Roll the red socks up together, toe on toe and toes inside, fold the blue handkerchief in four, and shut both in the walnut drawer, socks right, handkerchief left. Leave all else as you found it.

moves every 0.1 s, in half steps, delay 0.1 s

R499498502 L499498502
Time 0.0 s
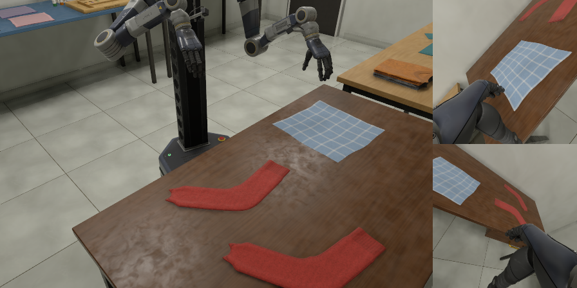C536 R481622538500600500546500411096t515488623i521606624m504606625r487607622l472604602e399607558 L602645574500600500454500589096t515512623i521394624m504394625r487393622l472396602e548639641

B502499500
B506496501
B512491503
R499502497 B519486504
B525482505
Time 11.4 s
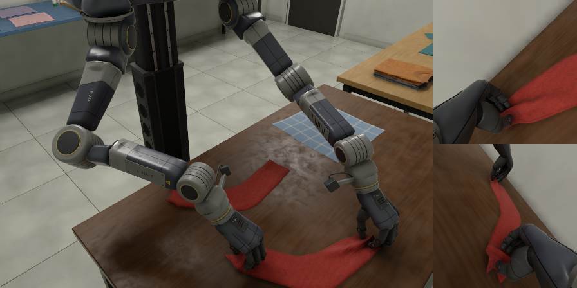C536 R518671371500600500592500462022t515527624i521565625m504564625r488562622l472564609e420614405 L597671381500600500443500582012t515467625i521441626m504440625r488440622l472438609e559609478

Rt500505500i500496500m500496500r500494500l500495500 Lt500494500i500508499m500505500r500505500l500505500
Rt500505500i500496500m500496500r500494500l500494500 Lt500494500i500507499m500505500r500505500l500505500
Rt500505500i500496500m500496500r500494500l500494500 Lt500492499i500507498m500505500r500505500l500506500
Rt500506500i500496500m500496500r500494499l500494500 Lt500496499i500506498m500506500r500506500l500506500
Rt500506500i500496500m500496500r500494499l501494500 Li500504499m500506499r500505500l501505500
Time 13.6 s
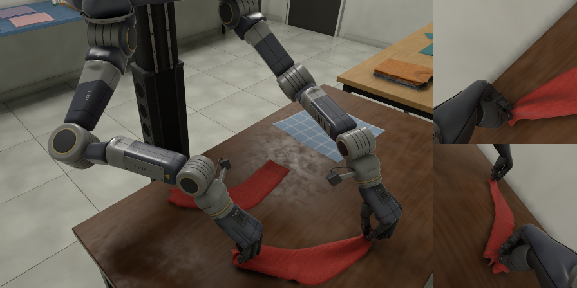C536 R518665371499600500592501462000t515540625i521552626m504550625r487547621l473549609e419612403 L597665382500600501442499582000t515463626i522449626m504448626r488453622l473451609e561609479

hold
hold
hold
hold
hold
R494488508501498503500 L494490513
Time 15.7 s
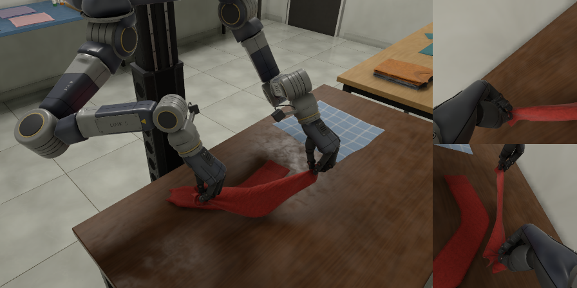C536 R492647403477597504595523477000t515540625i521552626m504550625r487547621l473549609e401604405 L567647424499600500430499571000t515463626i522449626m504448626r488453622l473451609e550634513

R468516540503494508500 L463518555503494499500
R470524539502494510500 L464526552502496501500
R471532537502494510500e487502509 L465532550502496501500
R471534537503494508500 L465534550500494500500
R472534536502496505500 L467534546500494500500
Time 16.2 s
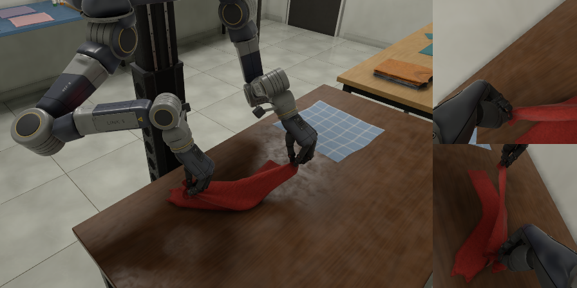C536 R484652412470595504594530483000t515540625i521552626m504550625r487547621l473549609e398605408 L558652437499600501427499568000t515463626i522449626m504448626r488453622l473451609e536640523

R473536534502496505500 L468536545500496500500
R472538531501496507500 L471536542500496500500m501504498
R476538528501496507500 L476538537500496500500
R483536523502496505500 L479538530500496500500e400478519
R490534517 L484536524e424478515
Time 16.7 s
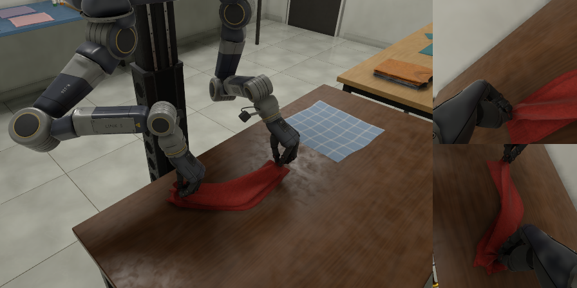C536 R477662421464593504592536487000t515540625i521552626m504550625r487547621l473549609e394607412 L550662448499600500424499565000t515463626i522449626m504448626r488453622l473451609e503641533

R495526511 L490526515
R499516506 L496516509
L499508506
R501502503
L499500502
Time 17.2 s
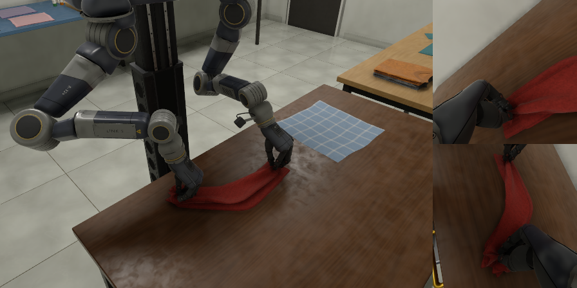C536 R475669423463593505592537488000t515540625i521552626m504550625r487547621l473549609e393609414 L548668452499600501423499564000t515463626i522449626m504448626r488453622l473451609e492637535

hold
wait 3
L502500501
hold
hold
L499500502
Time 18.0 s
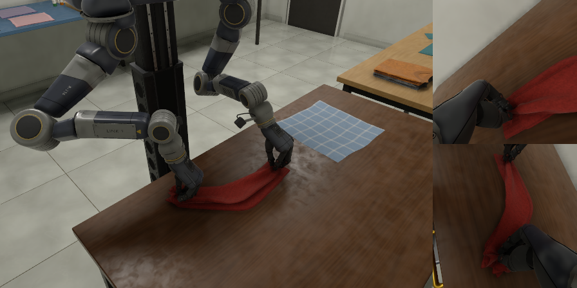C536 R475669423463593505592537488000t515540625i521552626m504550625r487547621l473549609e393609414 L548669452499600501423499564000t515463626i522449626m504448626r488453622l473451609e492637535

hold
R499498502t501512496i499492497m500498499r500502501l499502500 L499498502t501486496i498506498m500501499r500497500l499497500
R499496502t500501498i500501499m500506500r500508501l498510501 Lt500501498i499492501m499489500r499490501l498491502
R501488503t500489499i500512500m500510499r499520502l498517501 L501490503t500518499i500477500m500477500r499474501l497475501
R501480503t500485500i500515500m500514500r500515500l499519500 L501480503t500524499i500473499m500475499r499474500l500475500
R500468500t500485500i500515500m500512500r501508499l501513499 L499468502t500521500i500478498m500482500r501481499l501481499
R498458495498502499500t500492500i500507499m500509500r501506499 L496460500500504500500r501491499l501490499
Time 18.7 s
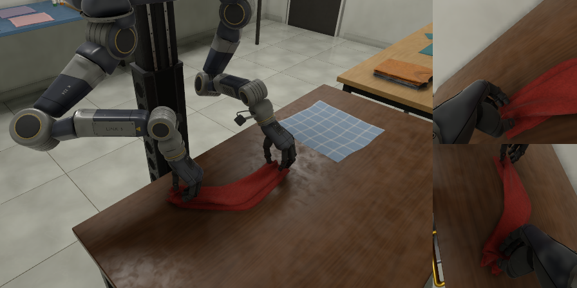C536 R475666423463593505592537488018t515530624i521564626m504562625r487564622l471567610e393608414 L547666452499600501423499564040t515480625i521427626m504425625r486427623l471426611e493638535

R493456477497508496500t500498500m500505500 L484460497500516500500i500497500r501495499l501493499
R485460453496518494500l501501500 L471466491501530498500l501496499
R478464430494526488500 L459474485500544500500r500498500
R473468412492532485500 L449480482502554501500
R470472404491534487500 L443484480502560501500
